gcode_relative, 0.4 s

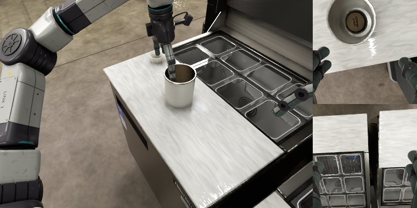R 580 -19 366, 0 0 -100, 0 100 0, 126, tips 0 -75 146, 12 74 147, -12 74 147. L 591 409 232, 9 2 -100, -28 -96 -4, 108, tips 0 63 146, 12 -62 147, -12 -62 147. Camera 320 -30 599, 31 61 -73, 86 -51 -5

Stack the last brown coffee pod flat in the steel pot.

T1 G91 G1 X0.1 Y0.0 Z0.0
T2 G91 G1 X-16.4 Y-4.4 Z12.6 A0.0 B0.0 C0.0 S110.6
